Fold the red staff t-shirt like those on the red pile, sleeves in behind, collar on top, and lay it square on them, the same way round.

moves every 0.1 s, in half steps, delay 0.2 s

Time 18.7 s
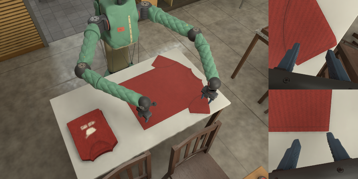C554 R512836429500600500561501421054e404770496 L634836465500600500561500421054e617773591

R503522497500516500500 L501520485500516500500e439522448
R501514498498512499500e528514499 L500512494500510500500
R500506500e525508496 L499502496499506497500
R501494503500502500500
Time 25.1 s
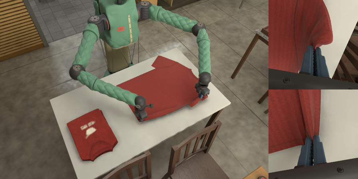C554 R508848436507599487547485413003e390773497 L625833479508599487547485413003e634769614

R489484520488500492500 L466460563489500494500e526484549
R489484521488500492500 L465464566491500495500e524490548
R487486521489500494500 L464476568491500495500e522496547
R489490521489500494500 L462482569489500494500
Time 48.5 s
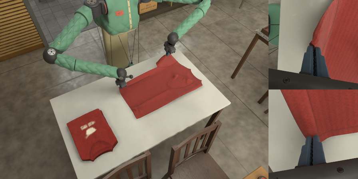C554 R467844510493599514547516413002e353745509 L569823584492599514547516413003e654739669

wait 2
R503490491503500503500 L515478473504500501500
R511482480507500504500 L532460443508500503500
R515480473509500505500 L539456429511500506500
R513484473509500505500e525502487 L539466429509500505500e491486444
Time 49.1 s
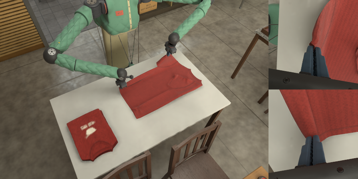C554 R468843508492598516547518413002e353745509 L572820580492598516547518414003e654738668

R513486473509500505500e535500484 L539474427509500505500e486488442
R515490475509500505500e539500484 L539480427508500503500e487496439
R515492475509500505500e541502484 L539490427507500504500e487502432
R513498475509500505500 L540500425509500505500e482506428
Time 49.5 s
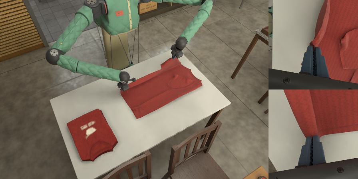C554 R472840501488596523546526415002e360744506 L582813561487596524546527415003e651734656

R515500473509500505500e543510485 L539508427509500505500
R513504475509500505500 L539516429508500503500
R515506475507498504500 L538524431508500503500
R511514479507498504500 L537538434509500503500
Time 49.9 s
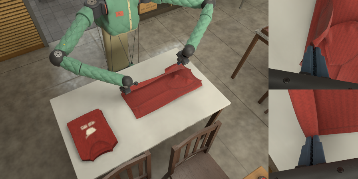C554 R475840495484594530545534417002e367745503 L591815545484594530545534417003e648734643

R511510479509500505500 L536542438507500504500
R511514479509500505500 L532550441507500504500
R510518482509500505500 L531556447508500503500
R510520484507500504500 L527562450508500503500
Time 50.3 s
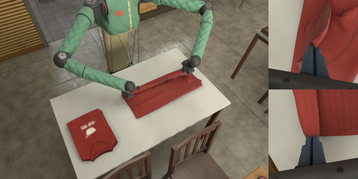C554 R478844490481591536544541420002e374747501 L599825530480591537543542420003e642741629

R509522486507500504500 L525566456507500504500e455546426
R509520486507500504500 L520566465507500504500e454546430
R507520492507500504500 L516560472506500502500e455546439
R504518495507500504500 L511556480506500502500e457546445
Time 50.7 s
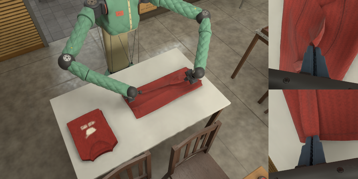C554 R480849487478589541542546422002e378750500 L604837521477588542542547423003e637748620

R501514496506500502500 L509544486504500501500
R501508498504500501500 L507534492504500501500
R501504498 L504520495
R502502501501500503500 L501512498
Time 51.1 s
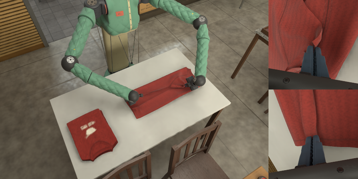C554 R480853485476586545541551425002e383753500 L606849516475586545541552425003e631755611

R499500502
L501500503
R499498502
hold
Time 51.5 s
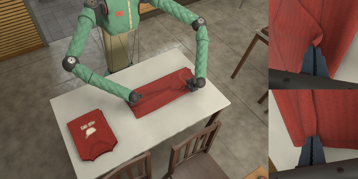C554 R481854485475585546541552425002e385754500 L606852516475585546541552425003e629757610

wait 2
L501496504
R501496504
hold
R499496502 L499496502
hold
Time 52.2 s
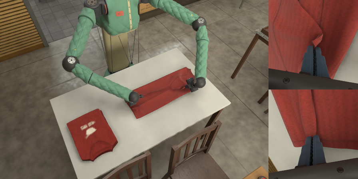C554 R481854485475585546541552425002e385754500 L607852516475585546541552425003e629757610

R499496502
hold
L499494504
R499494502 L499490504
R499488504498500499500 L498484506
R497484508 L497476509
R497484509499500497500 L496474511498500499500
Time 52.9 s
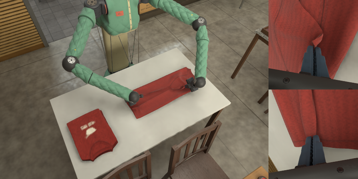C554 R481853485475585546541552425002e385754500 L606851516475586546541552425003e629757610

R496488511499500497500 L493478515496500499500
R494494513498500499500e511498498 L492488516
R496500513496500499500e509500499 L492500516498500499500
R496504511 L494512513498500499500
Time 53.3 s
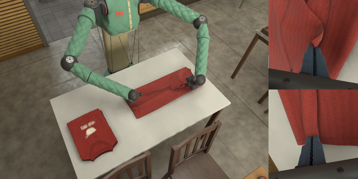C554 R480851486476586545541551424002e382753500 L605847518476586544542550424003e632755613

R495512509498500499500 L494520511496500499500
R497510508 L495520509
R498506506498500499500 L497514508
R499502504 L499508504
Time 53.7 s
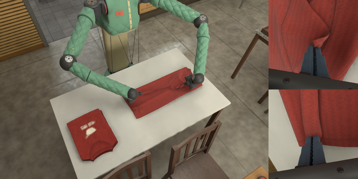C554 R479852488477587543542549423002e381752500 L604849520477587543542549423003e633755616

Le485506476
hold
hold
hold
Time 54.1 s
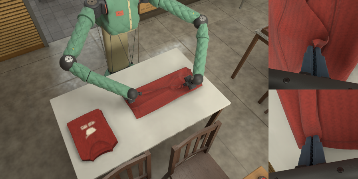C554 R479854489477588542542548423002e380753500 L604852521477588542542548423003e633756616

hold
R501498496 L503496497
R504496493 L507496492
R505496491 L506496487
R506496489 L506496487
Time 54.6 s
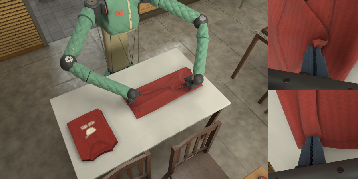C554 R480853488477588542542548423002e381753500 L605851520477588542542548423003e632756615

R506496489 L508496488
R508496490500500500510 L508496488501500498510
R507494492500500500509 L508496490501500498508
R505492491500500500515 L505494491498500499520
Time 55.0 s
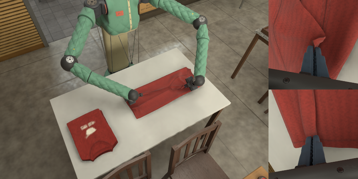C554 R481853485477588543542548423007e383753500 L606851516477588543542548423003e631756612

R503492491 L505494491
R505492491498500499523 L505494491500500500515
R505492491 L505494491
R506490489498500499505 L505492491498500499505
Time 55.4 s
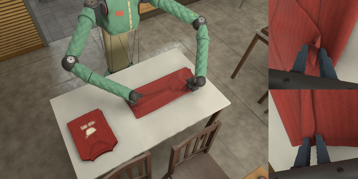C554 R482852483477588543542548423023e384753500 L607851514477588542542548423033e630756611

R506480489491500495500 L508482490489500494500
R508470488482500490505 L510470491480500489505
R508462488477500488500 L510460491477500488500e513476513
R508460490477500488503 L510460489479500489503e507476504
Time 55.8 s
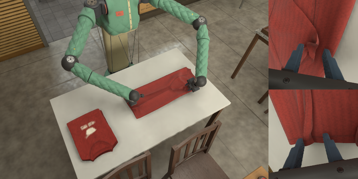C554 R484849480481591536543541420044e382750500 L609848511481591536544541420044e631754612

R507454492485500493500 L509456492486500491500
R508452496495500496503 L508450496494500498503
R509448499 L511448499500500500500
R508448501e522480492 L510450501
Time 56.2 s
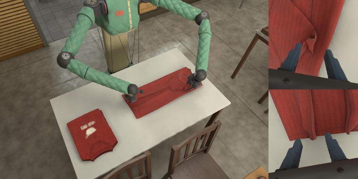C554 R485840478487596526546529416050e378745500 L611838509486596526546529416050e635747616

R506466502e523488493 L504466501
L501484503
hold
L497498501
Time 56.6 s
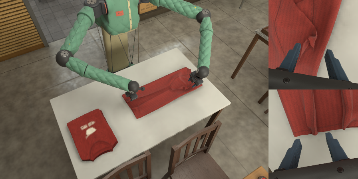C554 R487833477487596526546529416050e378741500 L613832509486595526546530416050e636744617

hold
hold
R499498504 L494496500
L487496496
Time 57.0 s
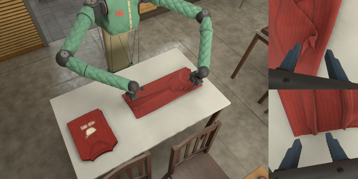C554 R487833477487596526546529416050e378741500 L612832509486595526546530416050e635744617

R496500507499500496500 L475496487499500497500
R495502509500500494497 L462496481e474504459
R492504512499502491500 L448494474497502495500
R489506513499502491500 L437492468497502495497
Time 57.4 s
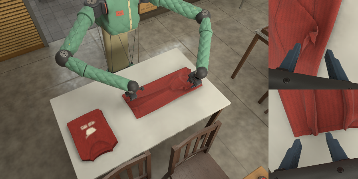C554 R486834478489596526546528416050e377741500 L608832507487596526546529416050e634744615

R489506515498502487500 L422492461498500493500
R490508518499502485497 L413494456496500492500e446506427
R488510517497502484500 L410496453496502492500e441504425
R489510521497502484500 L412496454496502492500e438508426
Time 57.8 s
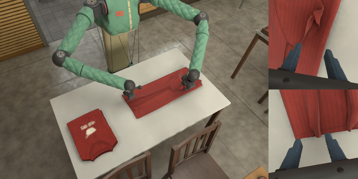C554 R484836481498597525547523415044e368744503 L591831497492597524547525415047e627743604

R489510521499502485500 L412500455496500492500e435516430
R489508520499502485496 L416498455496500492497e433516431
R491508520497502484500 L414502454496500494500e427512429
R489510521497502484500 L417504457496502492495e426514433
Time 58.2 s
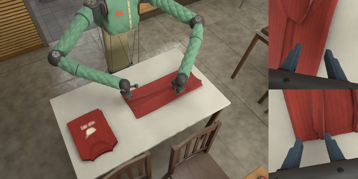C554 R481839485510597523549516414040e359746506 L572831487498598522548520415047e615743591

R489508520497502484500 L417502457496502492500e420514431
R489510520499502485500 L417504457496500492500e417518434
R491508520499502485500 L417504457496500492500e414518437
R489508520499502485497 L419508460496500492500e410518440
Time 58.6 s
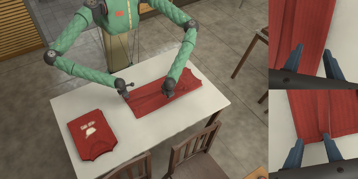C554 R479841488520596521549509413040e353748509 L556832478503598520548516414042e605743582

R490506518498502487500 L423510459496502492500
R492504516498502489500 L425510460496502492497
R496504513499500491500 L422512461496500492500
R496502511498500493500 L424512462494500492497e395522448
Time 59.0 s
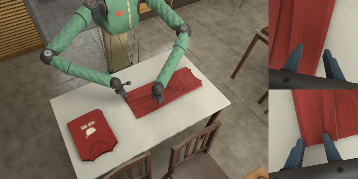C554 R476843492530593520548503412037e346750514 L538835468509598518548512413042e590744571

R497500508 L426514462494502492500e393522454
R498498506499500497500 L426514462496502492500e386526457
L428516463496500492500
L434516465496500492500
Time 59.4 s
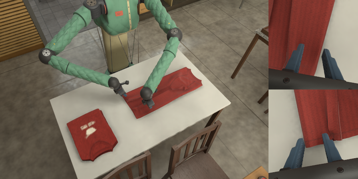C554 R476844493534592519548500412037e342751516 L522838459514598516548507413038e572747562

L441514469496502494500
L449512476496502494500
L461510483
L470508488497500497500
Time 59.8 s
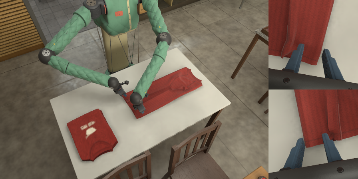C554 R476844493535592519548500412037e342751516 L506843451520597513548502412038e548752555

L481504494497500497500
L488500498
hold
L499498504
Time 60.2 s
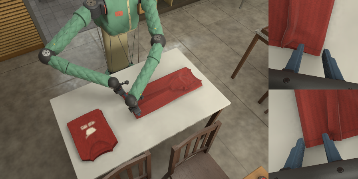C554 R476844493535592519548500412037e342751516 L502844448522597512548500412038e542754554

hold
hold
R499502504 L501502504
R499510504 L501508504
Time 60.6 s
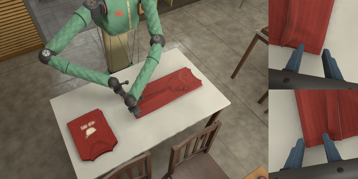C554 R476844493535592519548500412037e342751516 L501845448522597512548500412038e540755554

R496522505 L499520504
R496530505 L497530501e435534497
R494536506 L497534501
R494534506 L499530502
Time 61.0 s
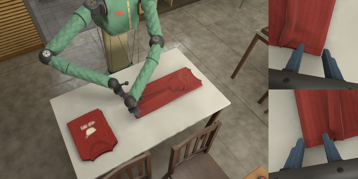C554 R475849494535592519548500412037e342753516 L501850448522597512548501412038e537757554

R496524505 L500524506
R499514504 L500514506
hold
R499504504500502500495 L500500506500500500494
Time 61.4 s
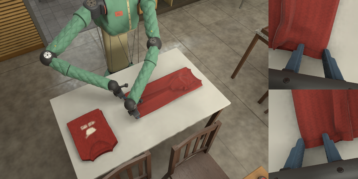C554 R474855494535592519548500412037e343755516 L500855448522597512548500412037e534761554

R502504501 L499500508
R503504497502500501491 L499500510500500500490
R504504495 L499500510
R503502497499500502494 L499500510498500499490
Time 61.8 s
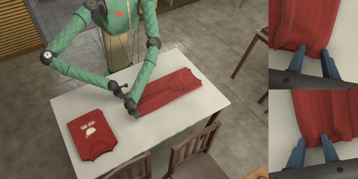C554 R474855494535592518547499412025e343755516 L500855448522597512548501412028e534761554

R503504497499500502500 L498500512
R503504497501500503494e516500491 L499500510500500500495
R501504496 L497500509
R501504496500500500495 L497500509500500500495
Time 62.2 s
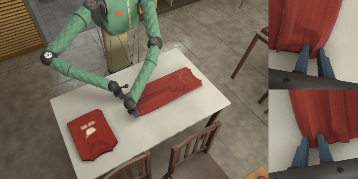C554 R475855492535592518547499412013e344756516 L499855450522597512548500412013e536761554

R503504497 L496500511
R503504497 L499500510
L499500508
hold
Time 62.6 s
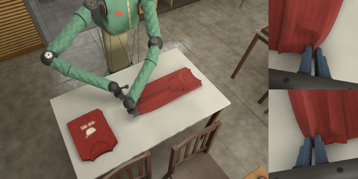C554 R475855491535592519548500412008e345755515 L499855451522597512548500412007e537760554

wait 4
R502504501
hold
hold
hold
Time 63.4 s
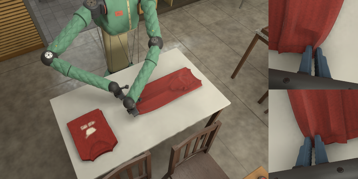C554 R476855491535592519548500412008e345755515 L498855451522597512548500412007e537760554

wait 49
R503500505 L504498508
R506494506499500502500 L508492509
R512486508 L513482511499500502500
R517474512499500502495 L517474512497500503495
R524462517497500503500 L524462517496500505500
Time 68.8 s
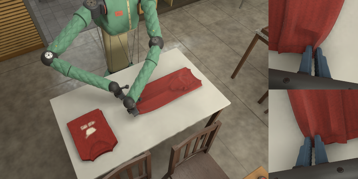C554 R476854491535592519547500412007e346755514 L499854452522597512548500412007e541759555

R530454518497500503500 L529452520498500506500e536480506
R533446520498500506500 L535444520498500506500e540474507
R537438523498500506500 L537440521496500507500e548474508
R545430528496500505500 L544430525495500509500
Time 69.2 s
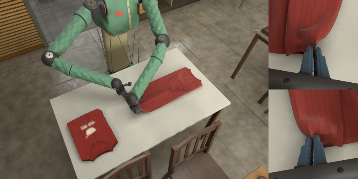C554 R482846494533593517547500412004e349751512 L505846455518598510548500412004e555752557

R551424530496500505500 L551422530497500509500
R557418532497500508500e554472472 L557416532497500509500
R557418532497500508500e561468470 L556418534495498509500e569464532
R559416532496500507500 L558418534494498511500e569466532
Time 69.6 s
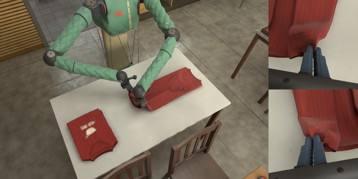C554 R490833498529594515547499412004e354748509 L513834459513599507547500412004e570744561

R558420534496500507500 L558418534496500511500e566474535
R557426536497498508500 L559424532496500511500e563478538
R557428532497500508500 L557428532494500511500
R557430532496500507500 L557430532494500511500
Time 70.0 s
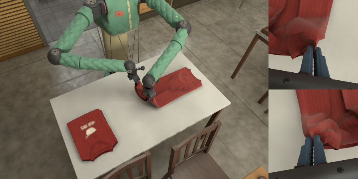C554 R504814506524596512547499412004e369738502 L527815467505600502548500412004e593732572

R558436534496500507500 L558436534495500509500
R560438535496500507500 L558438534495500509500
R558444534497500508500 L558444534496500511500e547492541
R559450532497500508500e584470488 L556450534496500511500e547496543
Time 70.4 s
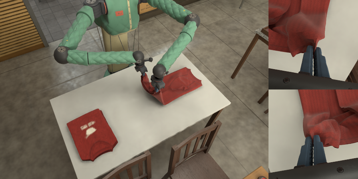C554 R515802512519598510548499412004e380732499 L538802472498600498548500412004e605728581

R557456532496500507500 L557454532495500509500e541498541
R556460534496500507500 L556460534494500511500e542506544
R558464534496500507500 L556464534494500511500e542510546
R560468535496500507500 L559468532494500511500e540512545
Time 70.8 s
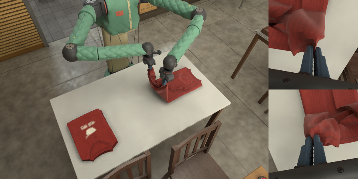C554 R528791518513599507548500412004e396724496 L550791479491599495548500412004e617725593

R558478534496500507500 L556480534495500509500e536520544
R557482532496500507500 L559484532494500511500e535520546
R558490534496500507500 L558490534494500511500e533520547
R556494534496500507500 L557492532494500511500
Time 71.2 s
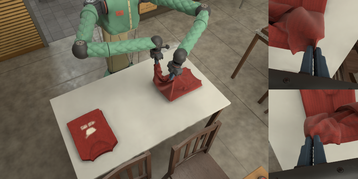C554 R541785525508600504547500412004e413718496 L563785485483598491548500412004e628725605

R556498534497500508500 L554498533495500509500
R557500532496500505500e589498513 L552502532495500509500
R554514533496500507500e586504514 L554512533494500511500
R554518533496500507500e585508518 L555518531494500511500
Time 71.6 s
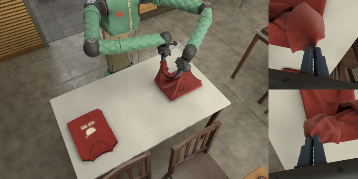C554 R554784532502600501548500412004e431716498 L576784492475596487548500412004e636728618

R553524531496500505500 L553524531495500509500
R555528531496500505500 L555526531495500509500
R553532531496500507500 L553532531494500511500
R554538533496500507500 L555540531494500511500e513538536
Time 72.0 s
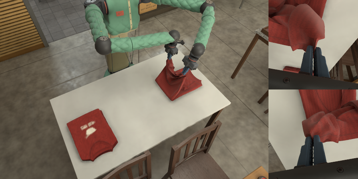C554 R568789539496600498548500412004e452717503 L590789500467593482548500412004e644735633

R555542531496500505500 L552542532495500509500e511534535
R555548531496500505500 L554548533495500509500e509540535
R555552531496500507500 L553552531494500511500e507544534
R555556531496500507500 L555556531492500510500
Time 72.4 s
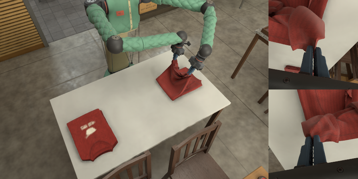C554 R579797545491600496548500412004e466719507 L601798506461590479548500412004e647740642

R554562533496500505500 L554560533495500509500
R554562533496500505500 L553564530495500509500
R552566532496500505500 L553566530495500509500
R555570531496500505500 L552572532494500511500e497542520
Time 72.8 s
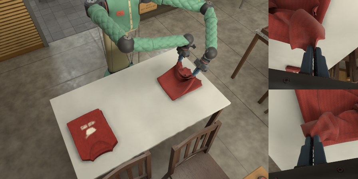C554 R593812553485599493547500412004e486729518 L615812513453585475548500412004e650750654

R555574531496500507500 L557574532492498510500
R551570530494500506500 L553568531493498508500
R547566530 L545566528496500507500
R526536517497500501500 L526536517
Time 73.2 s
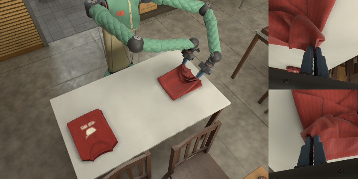C554 R606828559480597490547501412004e502739530 L627829520447580471548500412004e650758661

R507510504 L506512506
hold
L494494500500500500500
L497494501
